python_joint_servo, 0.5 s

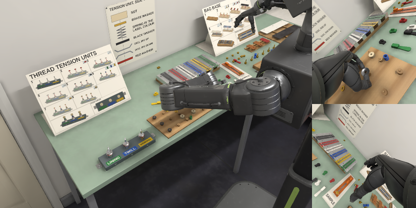R joints 35 91 -21 126 -103 71 -142, 442 -359 291, 0 0 -100, 100 0 0, 81, tips 13 -10 103, 18 89 104, 3 90 105, -11 90 102, -24 88 86. L joints 73 21 -107 105 29 -56 87, 454 -54 29, -5 -12 -99, -92 39 0, 10, tips 14 -23 91, 15 -54 92, 6 -37 56, -8 -35 50, -18 -34 45. Torso joints 778. Base. Camera -157 873 933, 54 -53 -65, -72 -69 -4
right.servo_j([0.607, 1.583, -0.360, 2.200, -1.803, 1.243, -2.476])
right.gripper.move(0.081)
right.move_thumb(0.013, -0.010, 0.103)
right.move_index(0.018, 0.089, 0.104)
right.move_middle(0.003, 0.090, 0.105)
right.move_ring(-0.011, 0.090, 0.102)
right.move_little(-0.024, 0.088, 0.086)
left.servo_j([1.266, 0.362, -1.871, 1.829, 0.510, -0.982, 1.510])
left.gripper.move(0.010)
left.move_thumb(0.014, -0.023, 0.091)
left.move_index(0.015, -0.054, 0.092)
left.move_middle(0.006, -0.037, 0.056)
left.move_ring(-0.008, -0.035, 0.050)
left.move_little(-0.018, -0.034, 0.045)
torso.move(0.778)
base.move(0.000, 0.000, 0.000)

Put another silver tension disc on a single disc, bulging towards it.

right.servo_j([0.606, 1.584, -0.361, 2.201, -1.804, 1.241, -2.474])
left.servo_j([1.353, 0.631, -1.880, 2.012, 0.551, -0.956, 1.480])
left.gripper.move(0.000)
left.move_thumb(0.014, -0.026, 0.090)
left.move_index(0.015, -0.050, 0.091)
